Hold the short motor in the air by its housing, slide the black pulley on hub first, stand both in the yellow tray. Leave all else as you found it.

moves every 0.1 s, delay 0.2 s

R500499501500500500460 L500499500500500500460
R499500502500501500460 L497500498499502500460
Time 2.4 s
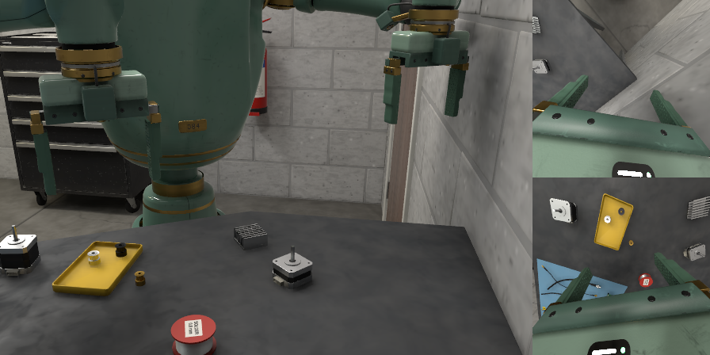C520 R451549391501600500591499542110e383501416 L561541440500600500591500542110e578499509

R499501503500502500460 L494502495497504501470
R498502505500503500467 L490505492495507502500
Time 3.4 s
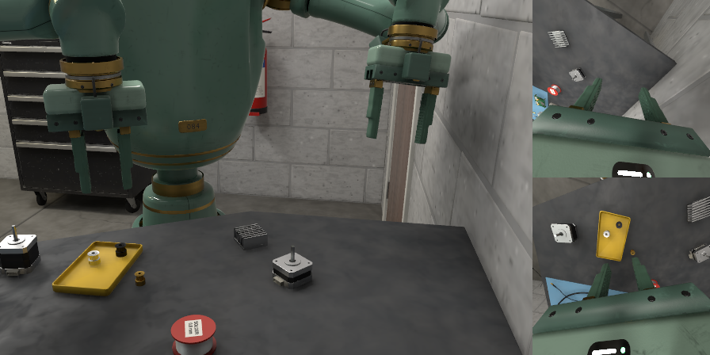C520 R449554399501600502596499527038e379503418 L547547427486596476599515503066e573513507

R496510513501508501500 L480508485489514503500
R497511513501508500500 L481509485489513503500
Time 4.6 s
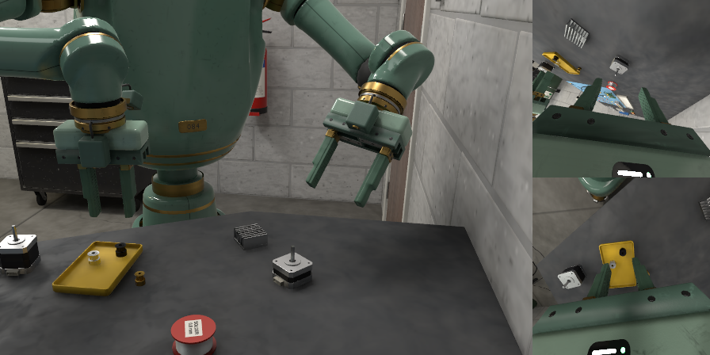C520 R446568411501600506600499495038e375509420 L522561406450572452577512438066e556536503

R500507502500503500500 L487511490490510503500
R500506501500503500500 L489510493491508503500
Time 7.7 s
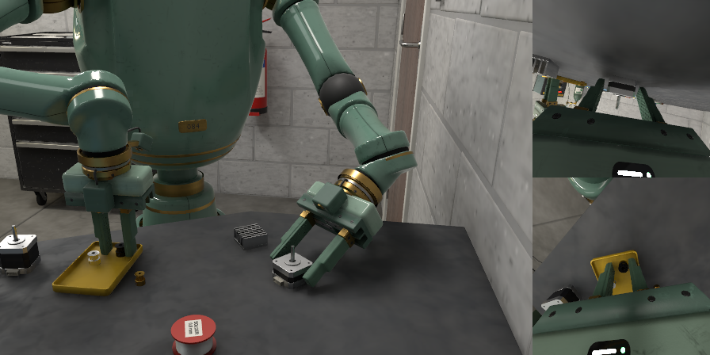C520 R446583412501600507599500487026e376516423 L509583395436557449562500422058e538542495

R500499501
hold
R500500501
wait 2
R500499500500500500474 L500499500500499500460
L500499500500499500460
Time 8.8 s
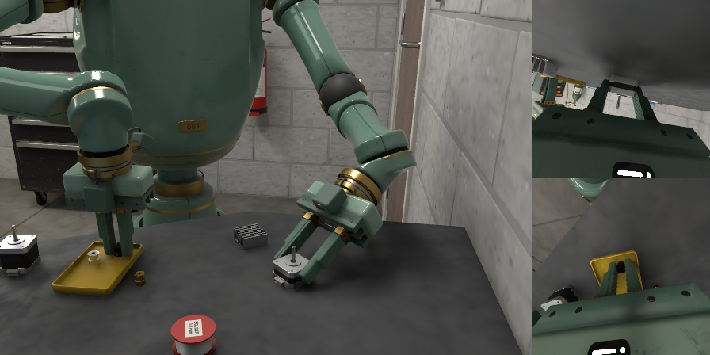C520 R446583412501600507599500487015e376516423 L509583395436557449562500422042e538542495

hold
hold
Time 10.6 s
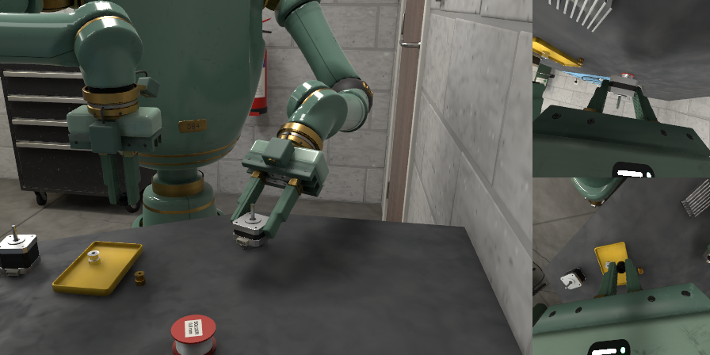C520 R452559410501600507599500489015e382503417 L492569399461558428588500452042e536550505

R521485495 L472499507500484500500
R520491496500499500500e520499497 L475499507500486500500
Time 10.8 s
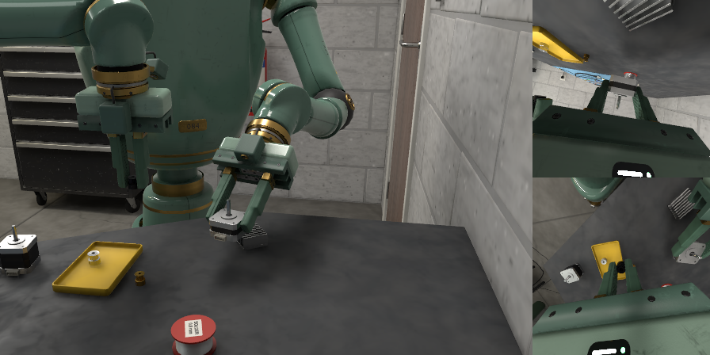C520 R457554409500600507600500491015e386500416 L484568401471558424594500465042e527555507

R518497496 L478499506500488500500
R516502496 L482500505500490500500
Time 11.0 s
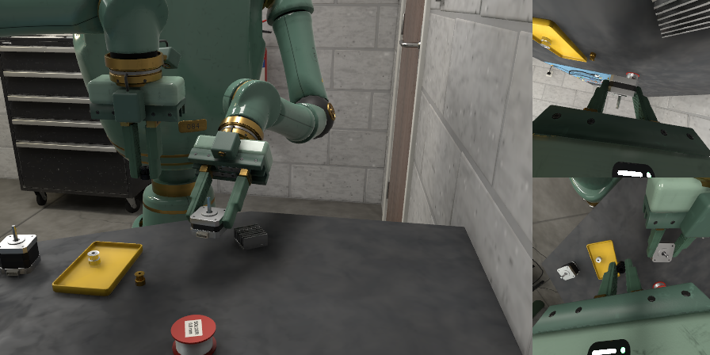C520 R461551408500600507600501491015e391499415 L478568402480557421597500476042e517558508

R513504497499499499500 L485500505500492500500
R510505499 L488500504500494500500
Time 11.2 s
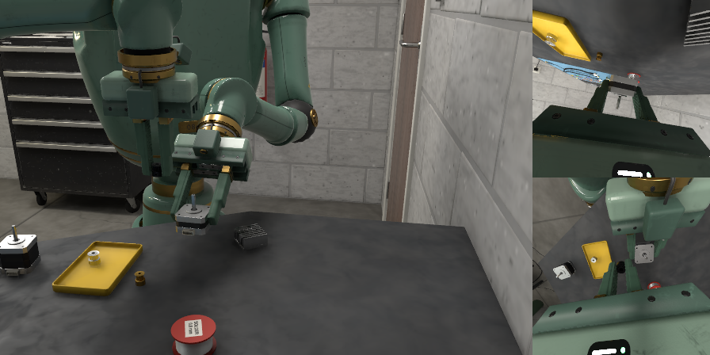C520 R465551407500600508600501492015e395500415 L474568403487557419599500484042e510559509

R506505500 L491499503500496500500
R502506500500500500500
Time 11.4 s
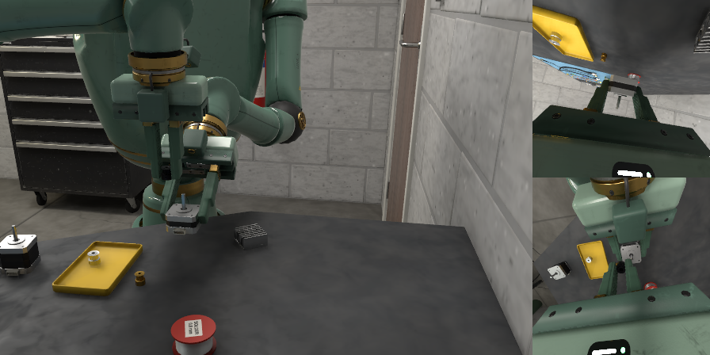C520 R468552407500600507600500492015e396500415 L471568404490557419599500488042e508559510

R500505500 L499500501
hold
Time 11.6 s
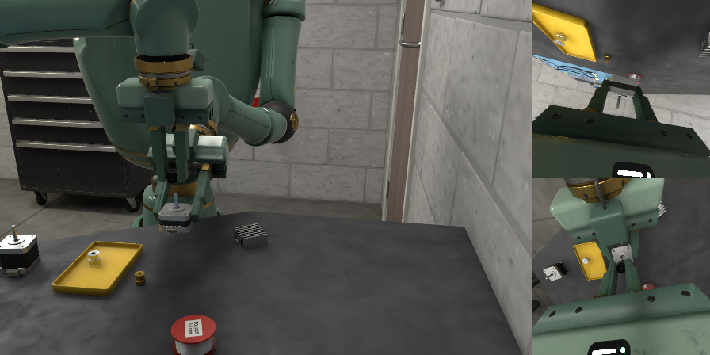C520 R469553407501600507600500493015e397501415 L469568404493557418600500492042e504559510

R500501501
hold
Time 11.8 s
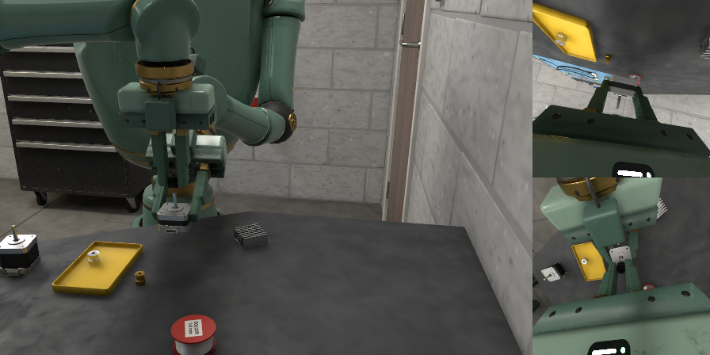C520 R469555406500600507600500493015e398502415 L469568405493558418600500492042e504559510

hold
hold
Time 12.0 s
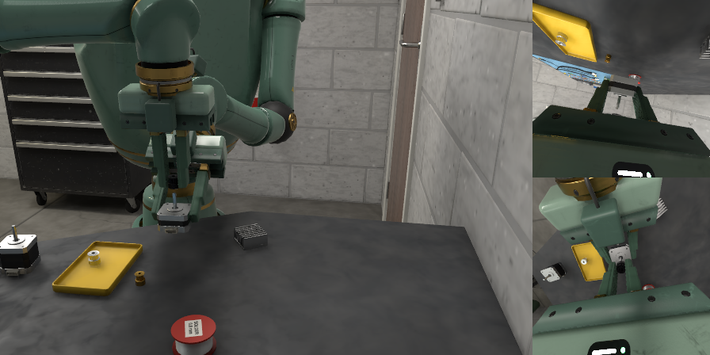C520 R469555407501600507600500493015e398502415 L469568405493558419600500492042e504559510

R500500501
R499502502501500499500
R499503502
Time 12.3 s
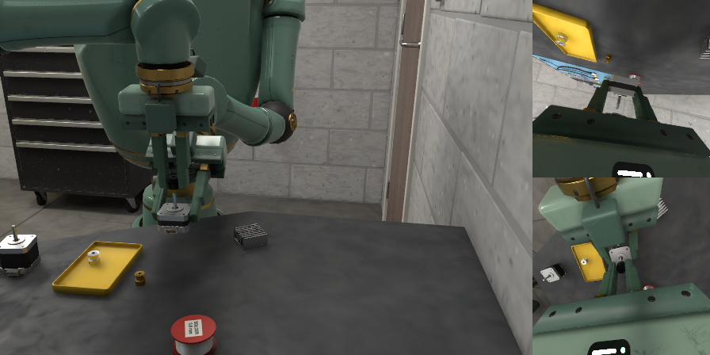C520 R469555407501600507600500493015e398502415 L469568405493558419600500492042e504559510

R499504502501500499500
R500504501
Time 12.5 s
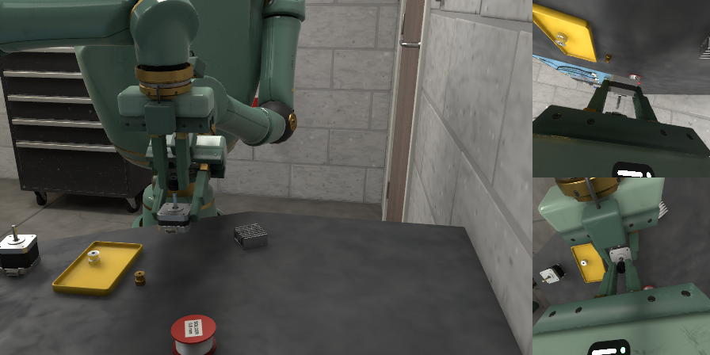C520 R469556407501600508600499493015e397503415 L469568405493558419600500492042e504559510

R500503500
R500503501
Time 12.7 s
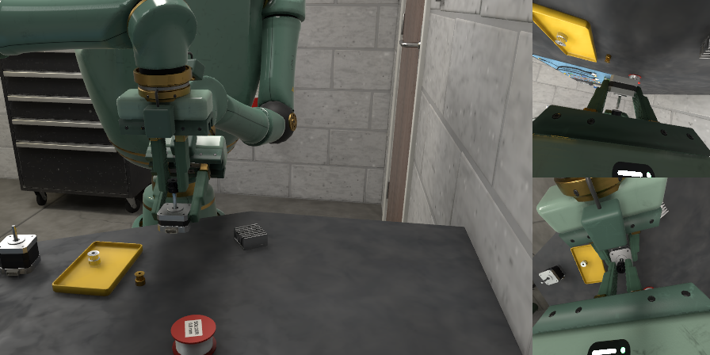C520 R469557407502600509600499493015e397503415 L469568405493558419600500492042e504559510

R500504501
R500505501
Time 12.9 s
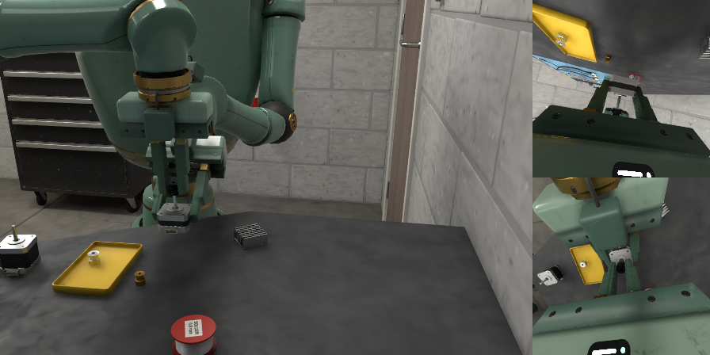C520 R469558407502600508600499493015e397504415 L469568405493558419600500492042e504559510

R500505501
R499506501 L500498500499499500500
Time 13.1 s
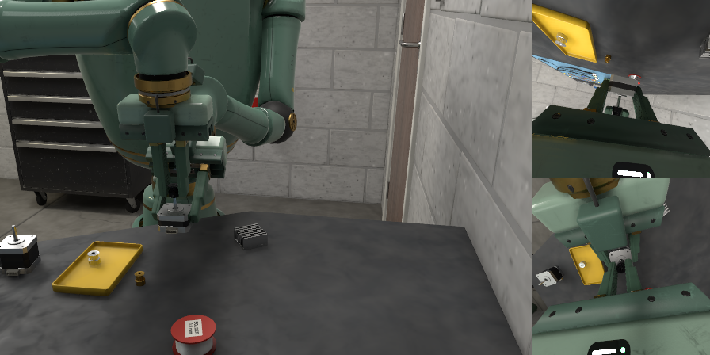C520 R469558407502600509600499493015e397505415 L469568405493558419600500492042e504559510

R499507501
R499508501
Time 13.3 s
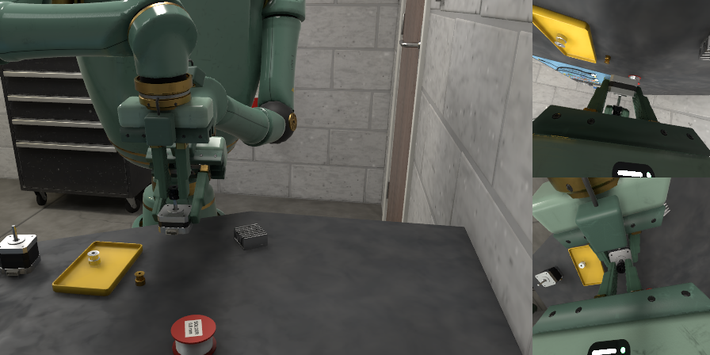C520 R469559407502600508600498493015e397505415 L469569405494558419600500492042e504559511

R499509501
R500497501 L500500501500500500500
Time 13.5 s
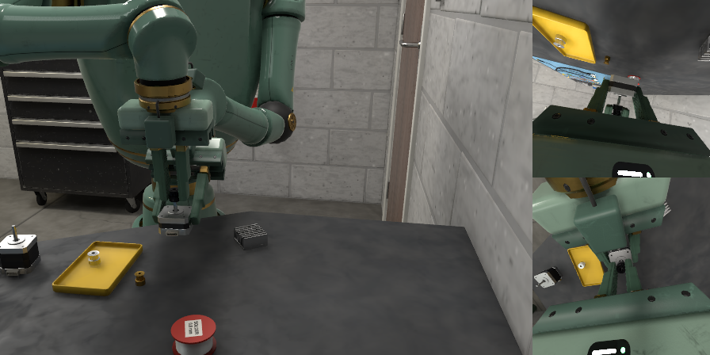C520 R469560407502600508600498493015e397505416 L469569405494558419600500493042e504559511

R500493501
hold
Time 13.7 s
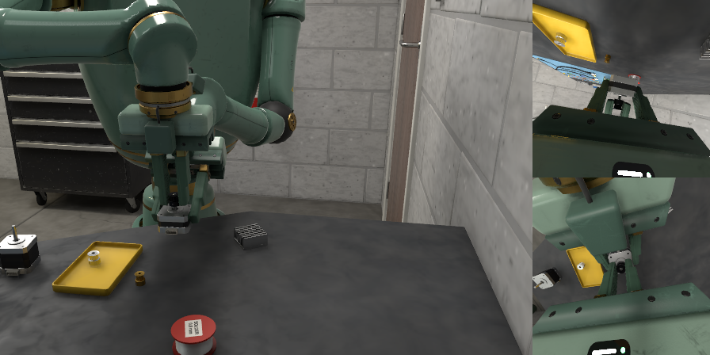C520 R469560407502600508600499493015e397506416 L469568404494557418600500493042e504559510

hold
hold
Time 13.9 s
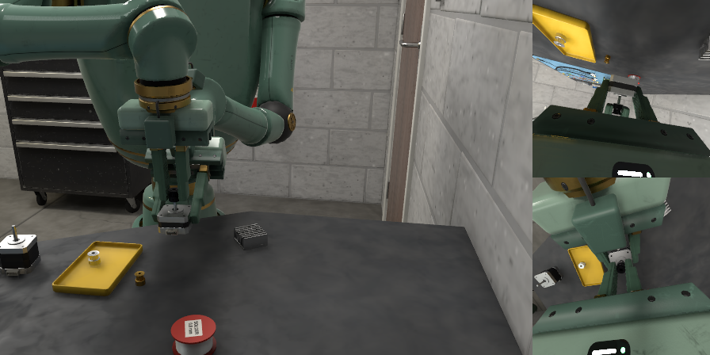C520 R469560407502600509600499493015e397505416 L469569405494558418600500493042e504559511

hold
R500500501500500500507
R500503501
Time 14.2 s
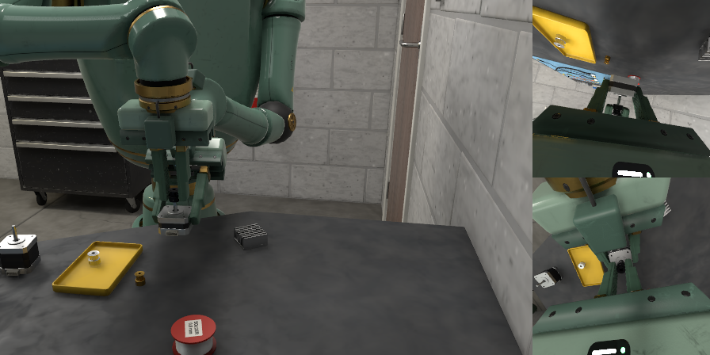C520 R469560407502600509600499493015e397505416 L469569405494558419600500493042e504559511

R500505501
R499505501
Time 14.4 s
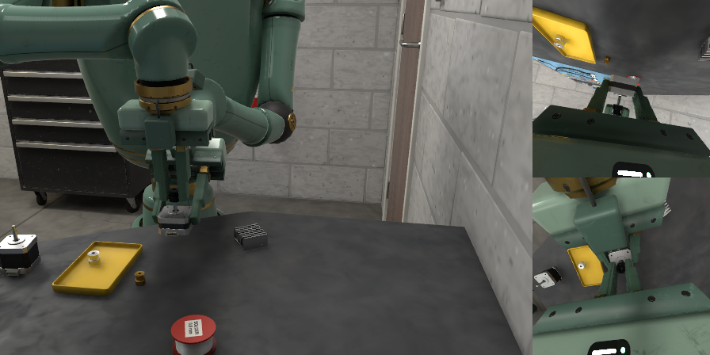C520 R469560407502600508600498493015e397505416 L469569405494558419600500493042e504559511

R499505501
R500505500
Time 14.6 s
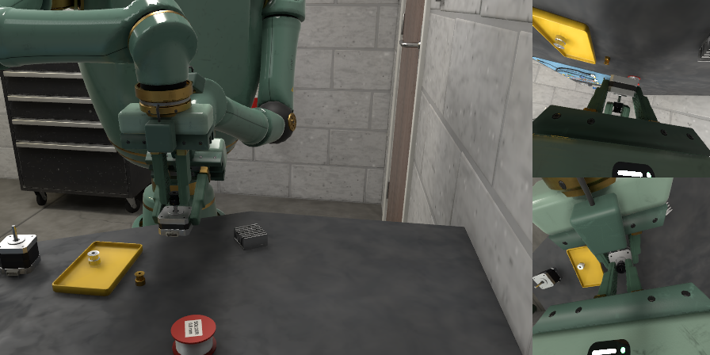C520 R469561407502600509600499493015e397506416 L469569405494558419600500493042e504559511

R500505500
R500504500
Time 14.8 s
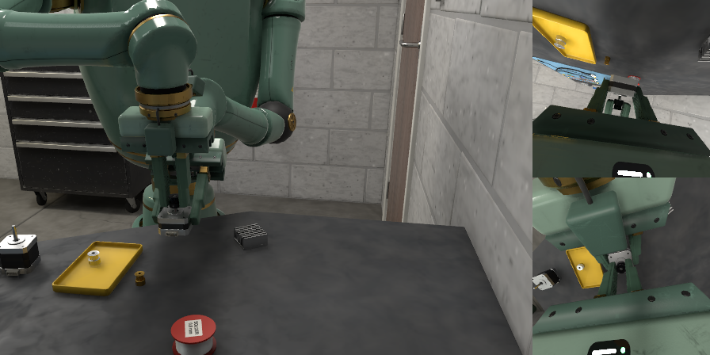C520 R469562407502600509600499493015e397507416 L469569405494558419600500493042e504559511

hold
R499500501
